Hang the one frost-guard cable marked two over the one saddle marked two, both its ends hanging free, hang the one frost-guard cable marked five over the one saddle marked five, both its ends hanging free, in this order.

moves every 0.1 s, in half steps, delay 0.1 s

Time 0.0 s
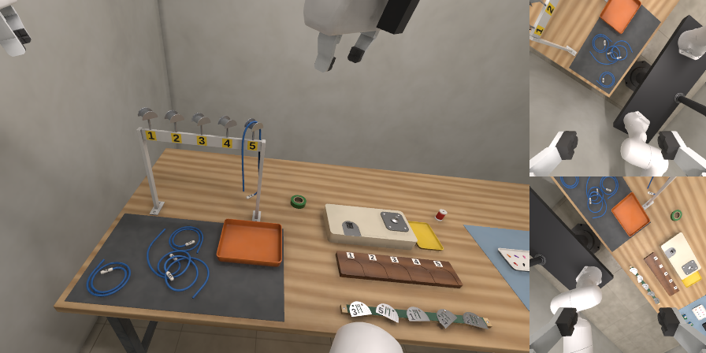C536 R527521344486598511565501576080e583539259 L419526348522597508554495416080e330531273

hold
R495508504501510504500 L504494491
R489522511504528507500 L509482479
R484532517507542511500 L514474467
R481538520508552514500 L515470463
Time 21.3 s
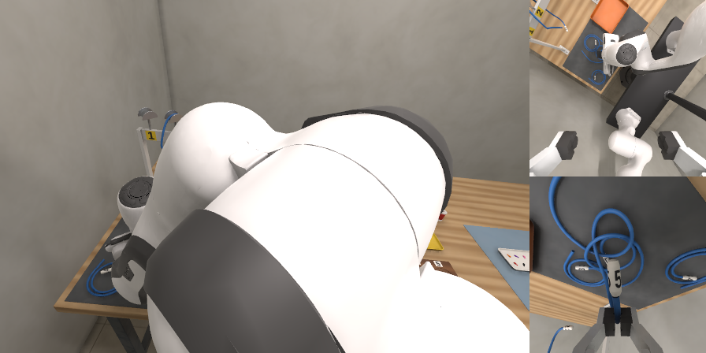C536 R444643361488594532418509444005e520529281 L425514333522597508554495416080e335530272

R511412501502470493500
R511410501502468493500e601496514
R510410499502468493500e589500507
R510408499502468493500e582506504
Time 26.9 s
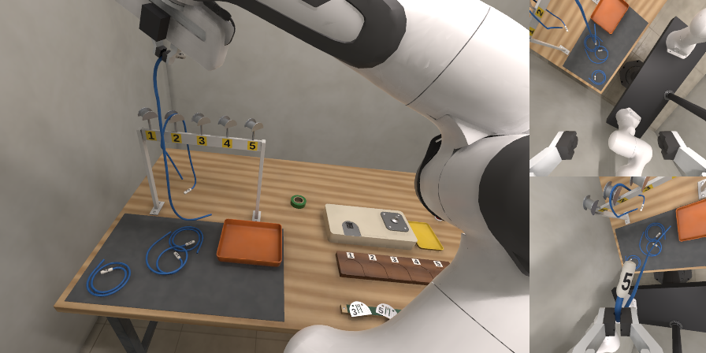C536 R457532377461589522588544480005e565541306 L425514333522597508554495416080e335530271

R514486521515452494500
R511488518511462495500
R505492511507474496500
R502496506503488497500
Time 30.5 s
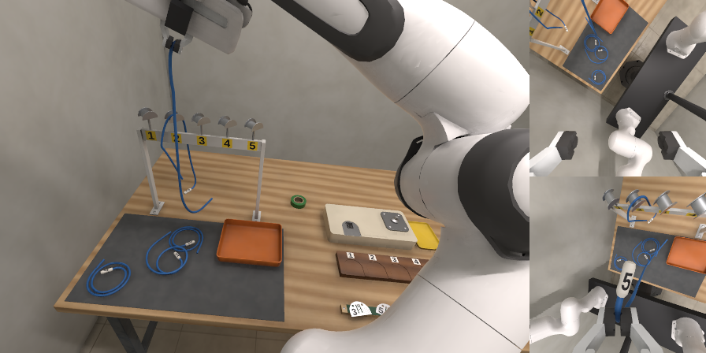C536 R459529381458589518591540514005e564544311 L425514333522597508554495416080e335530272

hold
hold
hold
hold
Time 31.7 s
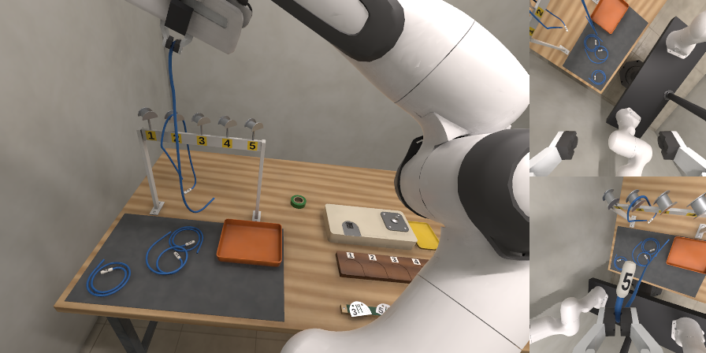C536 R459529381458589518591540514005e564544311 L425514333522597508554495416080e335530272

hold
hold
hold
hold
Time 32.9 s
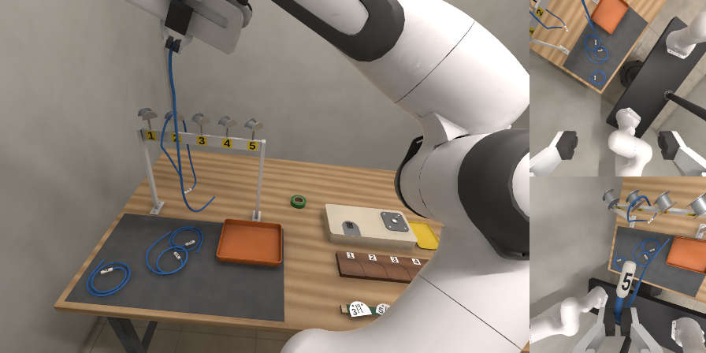C536 R459529381458589518591540514005e564544311 L425514333522597508554495416080e335530272

hold
hold
hold
hold
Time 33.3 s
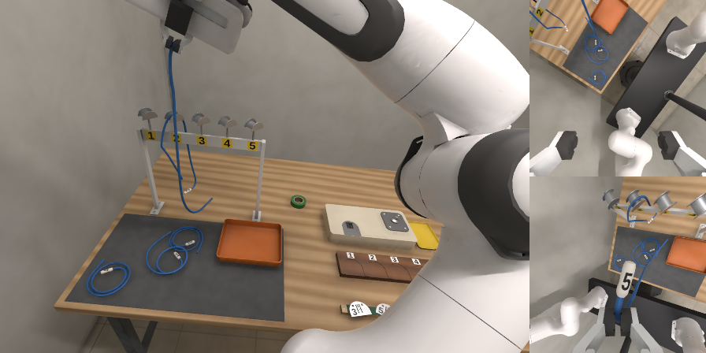C536 R459529381458589518591540514005e564544311 L425514333522597508554495416080e335530272

hold
hold
hold
hold
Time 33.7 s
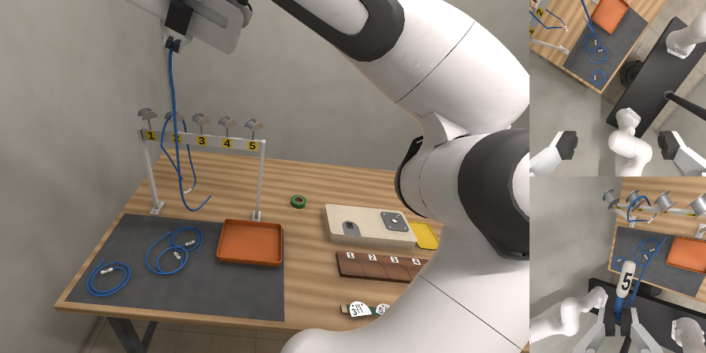C536 R459529381458589518591540514005e564544311 L425514333522597508554495416080e335530272

hold
hold
hold
hold
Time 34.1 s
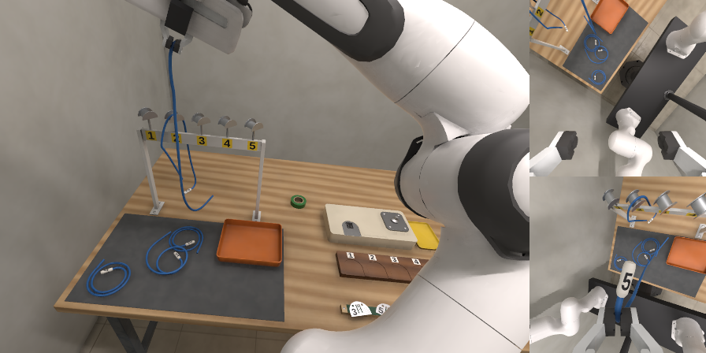C536 R459529381458589518591540514005e564544311 L425514333522597508554495416080e335530272

hold
hold
hold
hold
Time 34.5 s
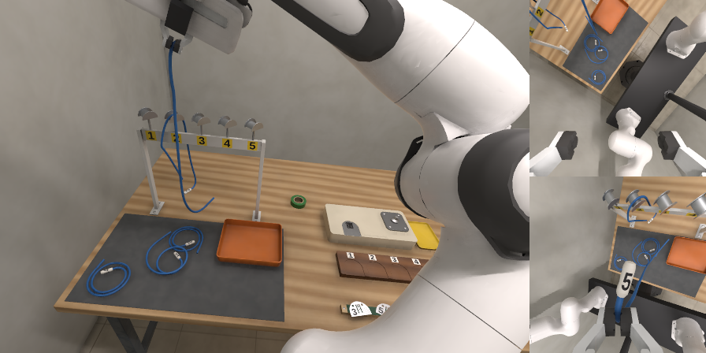C536 R459529381458589518591540514005e564544311 L425514333522597508554495416080e335530272

hold
hold
hold
hold
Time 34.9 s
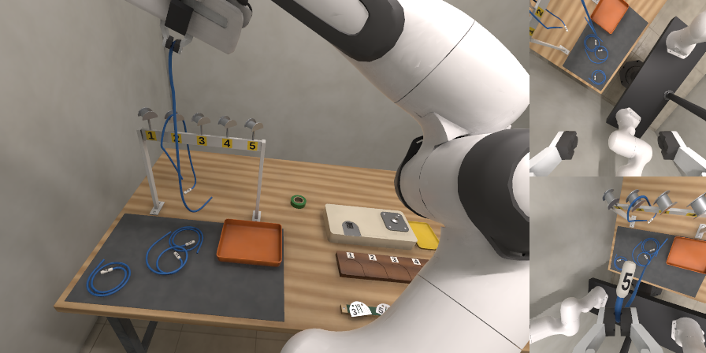C536 R459529381458589518591540514005e564544311 L425514333522597508554495416080e335530272

hold
hold
R516498521
R533498543
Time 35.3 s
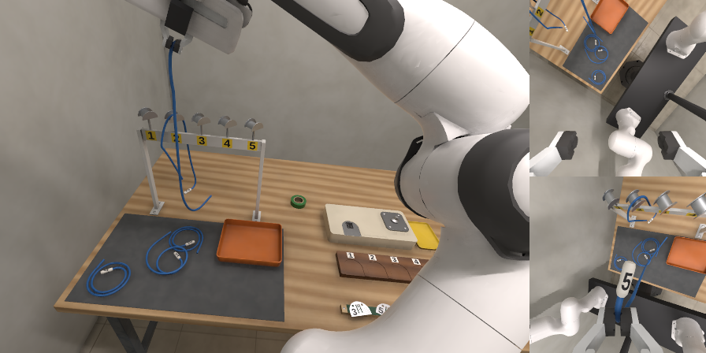C536 R460529383458589518591539514005e564544311 L425514333522597508554495416080e335530272

R549500565
R557502578
R560500581
R563502578
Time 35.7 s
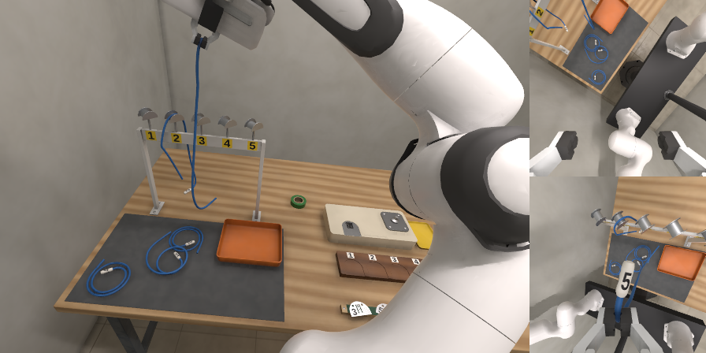C536 R472529399458589518591540514005e562546315 L425514333522597508554495416080e335530271

R561502572
R560502567
R558502561
R560502558
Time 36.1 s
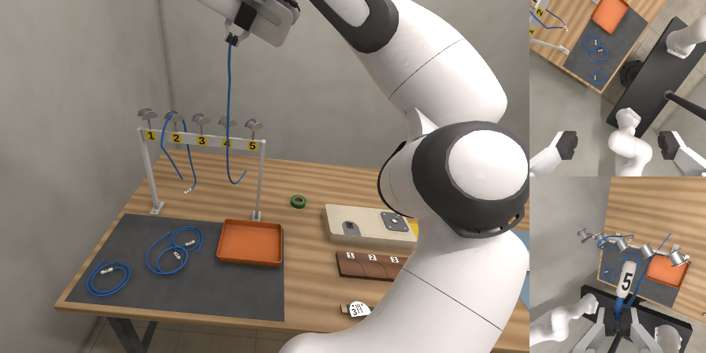C536 R486529414458589518590540514005e559549319 L425514333522597508554495416080e335530272

R561506558499502498500
R561510556498504499500
R560522554496510501500
R560538554492516500500
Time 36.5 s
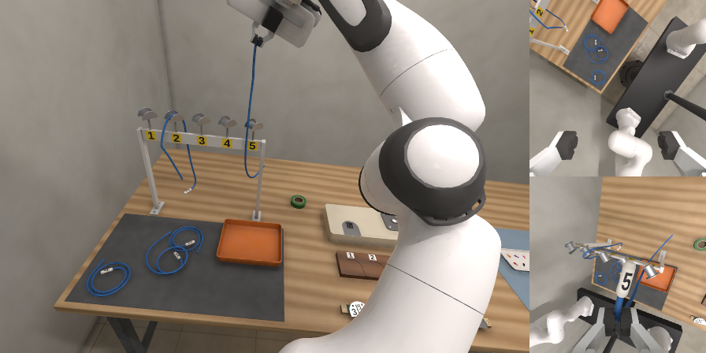C536 R500532427458589517591541510005e553552324 L425514333522597508554495416080e335530272

R558556554488520501500
R554568554484526502500
R553574548481532505500
R543578544477536506500
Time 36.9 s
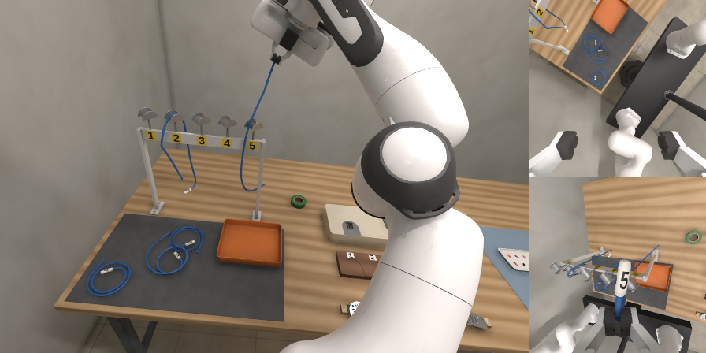C536 R512546438459590514589543487005e554558329 L425514333522597508554495416080e335530271

R535582538474542505500
R525582532472544505500
R524580529472544505500e519534518
R522580529472544505500
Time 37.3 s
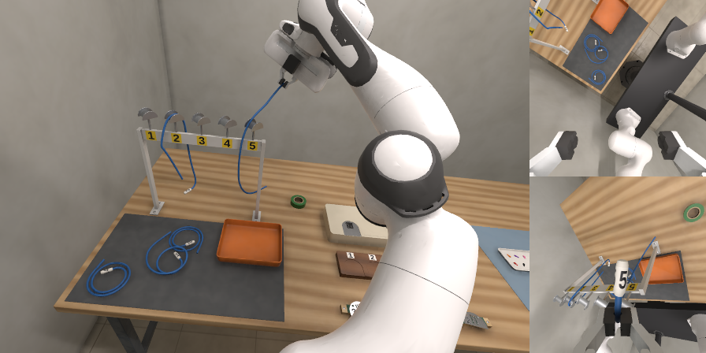C536 R519565446459591509576540449005e557565334 L425514333522597508554495416080e335530271

R517582524473544507500
R510582520473544507500
R505590519472544505500
R497596518472544505500
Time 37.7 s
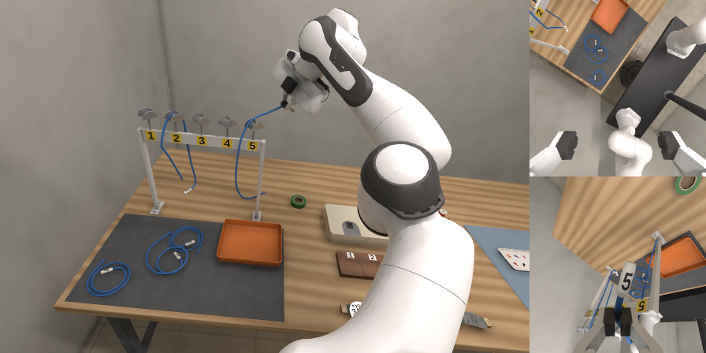C536 R522584451456590503551528418005e561571336 L425514333522597508554495416080e335530271

R488596509473544507500
R481596505475544507500e539532500
R476598502475542507500e535534501
R475592501477538506500e527530501
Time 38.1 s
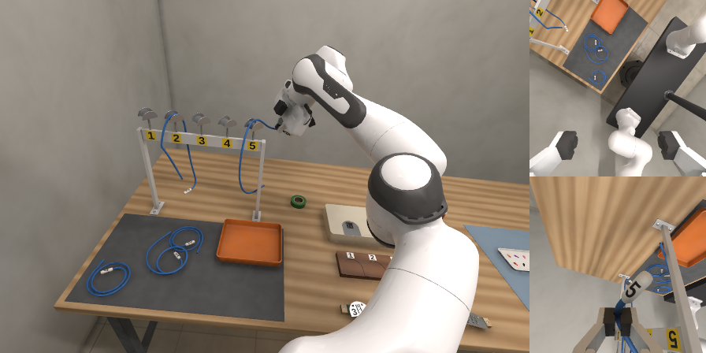C536 R518606452453588500518510402005e568578337 L425514333522597508554495416080e335530271

R481570499483530505500
R487546499488520503500
R494522500
hold
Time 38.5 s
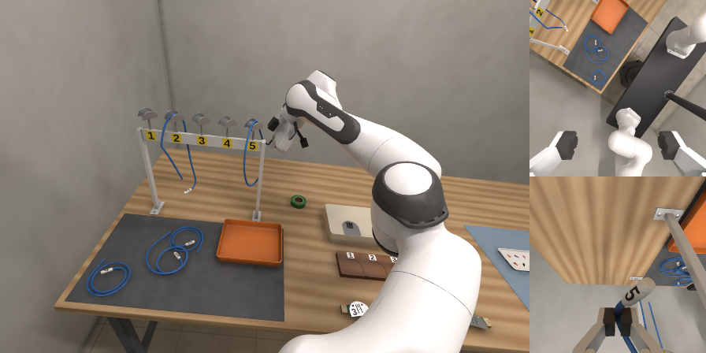C536 R515618452450587499501500400005e571582337 L425514333522597508554495416080e335530271

R500498500500500500500
hold
hold
hold
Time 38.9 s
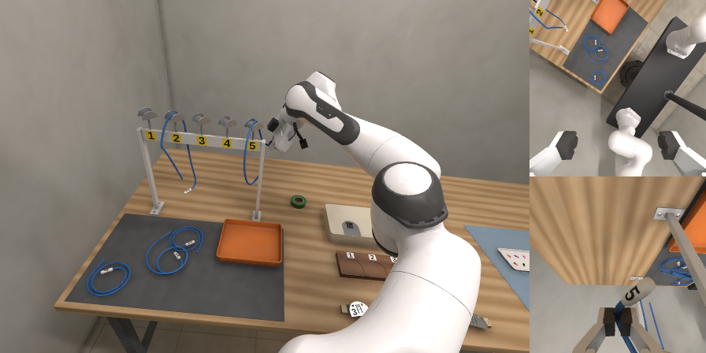C536 R515617452450587499501500400005e571582337 L425514333522597508554495416080e335530271

hold
hold
hold
hold
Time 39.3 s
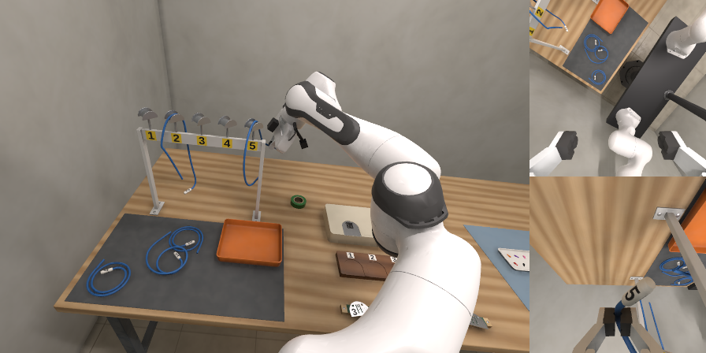C536 R514617452450587499501500400005e571582337 L425514333522597508554495416080e335530271

hold
hold
hold
hold
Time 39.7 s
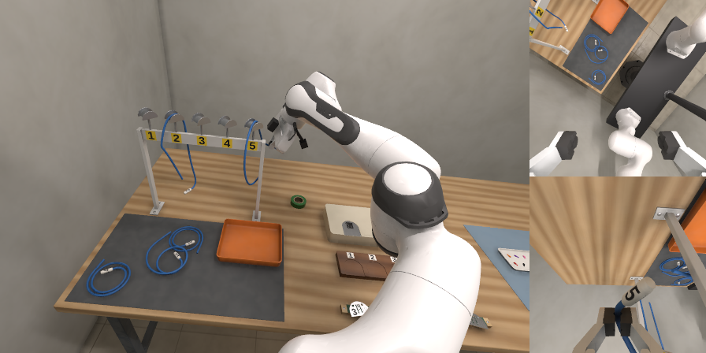C536 R515617452450587499502500400005e571582337 L425514333522597508554495416080e335530271

hold
R500500500500500500525
hold
hold
hold
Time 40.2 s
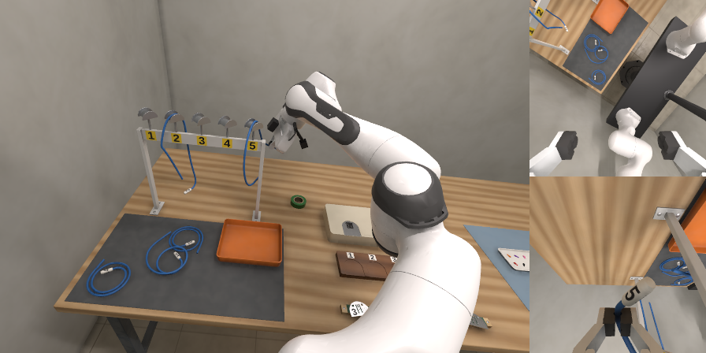C536 R515617452450587499502500400020e571582337 L425514333522597508554495416080e335530271

hold
hold
R502496501
R513482503
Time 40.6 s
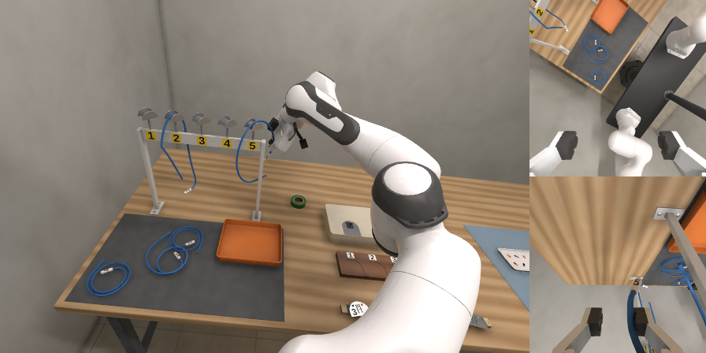C536 R515617452450587499502500400030e571582337 L425514333522597508554495416080e335530271

R526468503
R539460508
R551460511
R562462514
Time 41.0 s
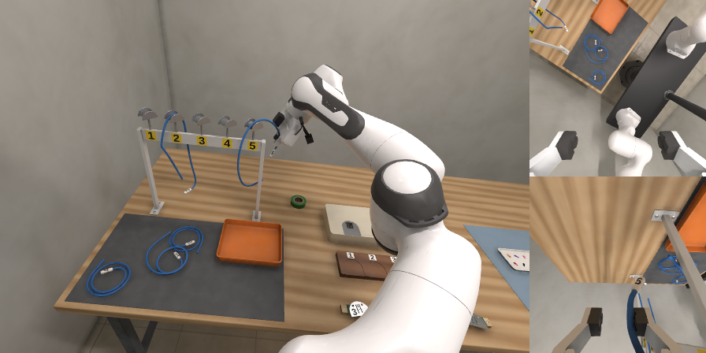C536 R521610454450587499502500400030e569580337 L425514333522597508554495416080e335530271

R566462515
R553470512
R533482508
R516494504
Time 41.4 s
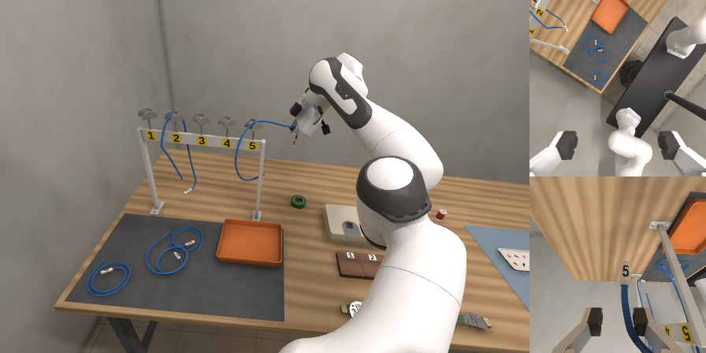C536 R534603456450586499501500400030e562581340 L425514333522597508554495416080e335530271

R504500501
R500502500
hold
hold
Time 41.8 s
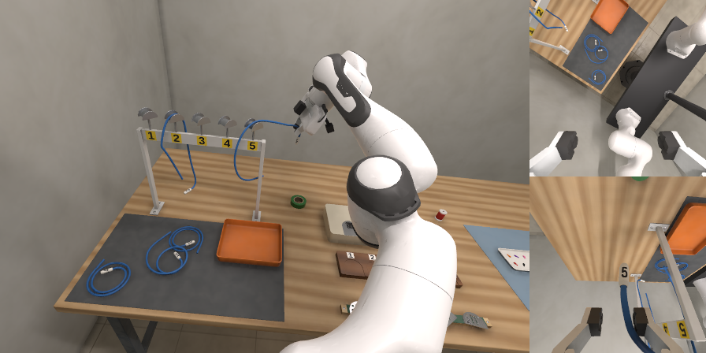C536 R535602457450587499502500400030e560581341 L425514333522597508554495416080e335530271

hold
hold
R485514500
R469528500500498500500
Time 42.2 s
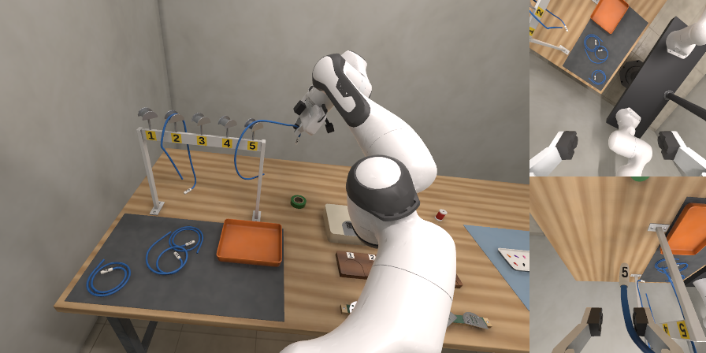C536 R535603457450587499501500400030e562581340 L425514333522597508554495416080e335530271

R461534500500496500500
R460534498500496500520
R466538497500496500500
R469542494499494502500e511518503
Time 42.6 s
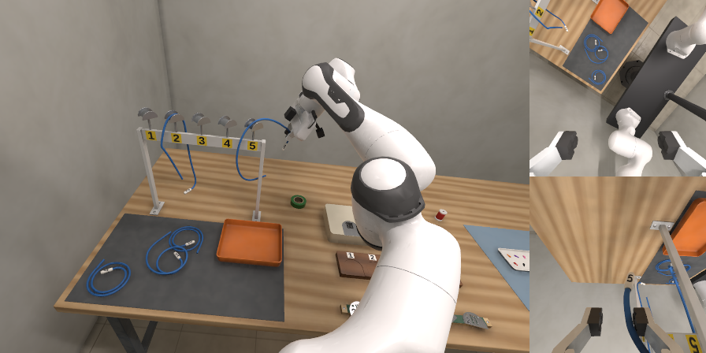C536 R527610456451587497504499400030e564582340 L425514333522597508554495416080e335530271

R473544491497490503500
R478546487496486501500
R481546482494484502500
R483548482495484504500
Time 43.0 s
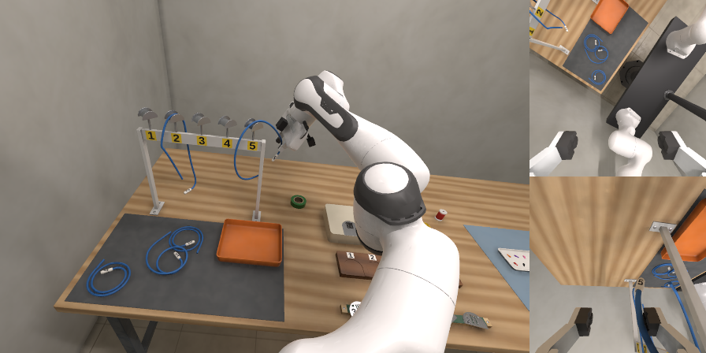C536 R521620454450586491513497401050e564586341 L425514333522597508554495416080e335530271

R488550487494486502500
R491550490494488502500
R492552492496488501500
R501554496496490501500
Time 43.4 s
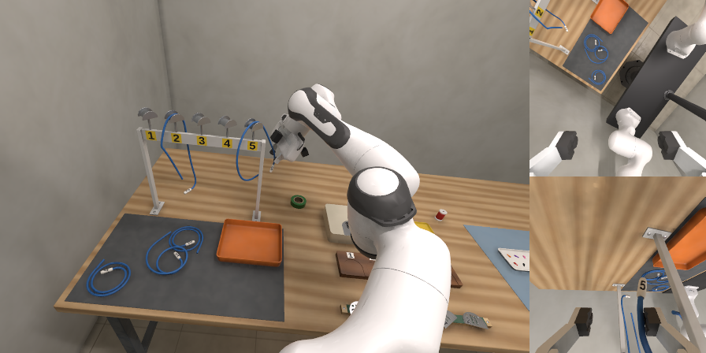C536 R518631451450585482524493403050e563591343 L424514333522597508554495416080e335530271

R502552499498494501500
R504554501498496501500
R507552502498496501500
R503552503498496501500
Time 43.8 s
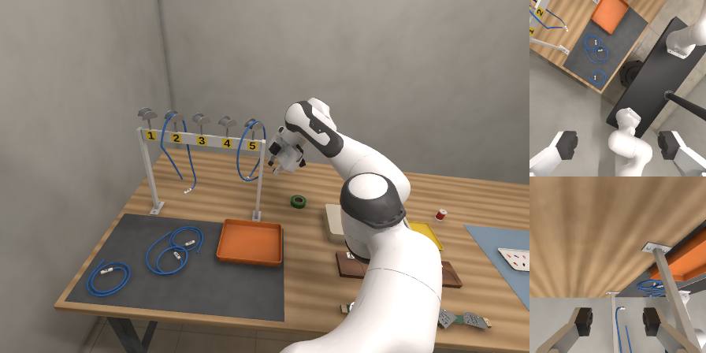C536 R519643451450584478529492405050e560597345 L425514333522597508554495416080e335530271

R502546501500496500500
R507538502500496500500
R502522501
R498508501
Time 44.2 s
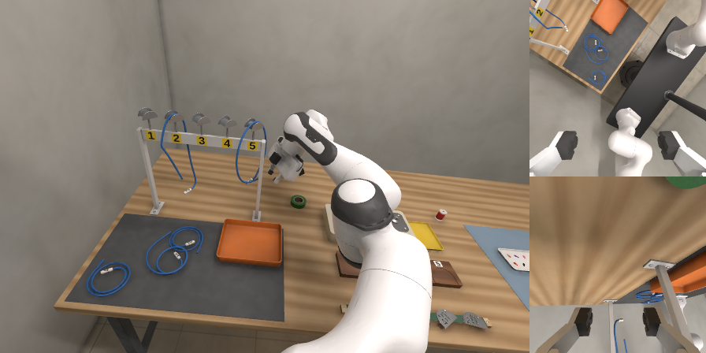C536 R520653451451583476532491406050e558601346 L425514333522597508554495416080e335530271

hold
hold
hold
hold
